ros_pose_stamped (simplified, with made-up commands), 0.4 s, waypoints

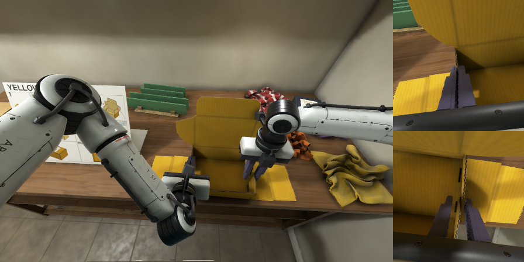R 372 -186 48, -7 1 -100, -11 -99 0, 24. L 427 19 54, 85 -8 -52, -9 -100 0, 2. Base. Head 0 49. Camera 148 0 535, 66 0 -75, 0 -100 0
right_pose: {position: {x: 0.3721, y: -0.1865, z: 0.0485}, orientation: {x: -0.998, y: 0.055, z: 0.034, w: 0.002}}
right_gripper: {position: 0.0244}
left_pose: {position: {x: 0.4267, y: 0.0187, z: 0.0538}, orientation: {x: 0.870, y: -0.040, z: 0.490, w: 0.024}}
left_gripper: {position: 0.0021}
base: {forward: 0.0000, left: 0.0000, turn_left: 0.000}
head: {pan: 0.001, tilt: 0.850}

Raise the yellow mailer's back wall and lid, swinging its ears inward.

right_pose: {position: {x: 0.3718, y: -0.1985, z: 0.0854}, orientation: {x: -0.999, y: 0.043, z: 0.012, w: -0.002}}
right_gripper: {position: 0.0004}
left_pose: {position: {x: 0.4257, y: 0.0188, z: 0.0482}, orientation: {x: 0.874, y: -0.040, z: 0.484, w: 0.023}}
left_gripper: {position: 0.0000}
base: {forward: -0.0001, left: 0.0001, turn_left: 0.000}
head: {pan: 0.004, tilt: 0.849}
